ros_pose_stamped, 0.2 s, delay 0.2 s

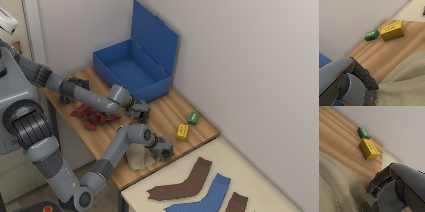R 572 -224 816, 1 -1 -100, 99 -12 1, 23, tips 16 26 123, 25 65 124, 6 66 124, -14 60 121. L 600 -19 816, 0 -1 -100, -100 7 0, 0, tips 15 -44 121, 24 -56 125, 6 -54 123, -13 -50 121. Base. Camera -135 -1134 2242, 43 57 -70, 84 -54 7
right_pose: {position: {x: 0.5720, y: -0.2237, z: 0.8161}, orientation: {x: 0.749, y: 0.663, z: 0.001, w: 0.006}}
right_gripper: {position: 0.0231}
right_thumb: {thumb_x: 0.0165, thumb_y: 0.0260, thumb_z: 0.1228}
right_index: {index_x: 0.0252, index_y: 0.0653, index_z: 0.1242}
right_middle: {middle_x: 0.0056, middle_y: 0.0658, middle_z: 0.1242}
right_ring: {ring_x: -0.0137, ring_y: 0.0602, ring_z: 0.1213}
left_pose: {position: {x: 0.5999, y: -0.0189, z: 0.8164}, orientation: {x: 0.681, y: -0.732, z: 0.002, w: 0.005}}
left_gripper: {position: 0.0000}
left_thumb: {thumb_x: 0.0154, thumb_y: -0.0444, thumb_z: 0.1212}
left_index: {index_x: 0.0243, index_y: -0.0556, index_z: 0.1246}
left_middle: {middle_x: 0.0056, middle_y: -0.0543, middle_z: 0.1233}
left_ring: {ring_x: -0.0129, ring_y: -0.0503, ring_z: 0.1207}
base: {forward: 0.0000, left: 0.0000, turn_left: 0.000}

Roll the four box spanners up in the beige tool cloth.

right_pose: {position: {x: 0.5675, y: -0.2235, z: 0.8140}, orientation: {x: 0.749, y: 0.663, z: 0.000, w: 0.006}}
right_gripper: {position: 0.0135}
right_thumb: {thumb_x: 0.0166, thumb_y: 0.0306, thumb_z: 0.1239}
right_index: {index_x: 0.0251, index_y: 0.0603, index_z: 0.1243}
right_middle: {middle_x: 0.0056, middle_y: 0.0584, middle_z: 0.1245}
right_ring: {ring_x: -0.0124, ring_y: 0.0505, ring_z: 0.1204}
left_pose: {position: {x: 0.6002, y: -0.0184, z: 0.8145}, orientation: {x: 0.681, y: -0.732, z: 0.001, w: 0.005}}
left_thumb: {thumb_x: 0.0197, thumb_y: -0.0652, thumb_z: 0.1113}
left_index: {index_x: 0.0233, index_y: -0.0403, index_z: 0.1181}
left_middle: {middle_x: 0.0056, middle_y: -0.0489, middle_z: 0.1211}
left_ring: {ring_x: -0.0130, ring_y: -0.0511, ring_z: 0.1207}
base: {forward: -0.0001, left: 0.0000, turn_left: 0.000}
